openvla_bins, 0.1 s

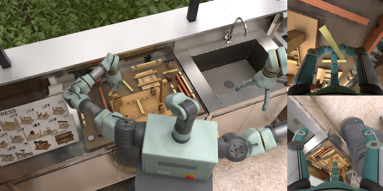R 517 -9 1197, 0 57 82, -74 55 -39, 142, tips 0 -82 147, 71 41 147, -71 41 147. L -175 -49 1591, 0 57 82, -92 -32 22, 13, tips 0 19 147, 9 -8 144, -9 -8 144. Base. Camera 1352, 0 -57 -82

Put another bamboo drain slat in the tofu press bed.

128 128 128 128 128 128 255 128 128 128 128 128 128 128 128 128 144 128 127 129 120 120 0 128 128 128 128 128 128 128 128 128 128 128 128
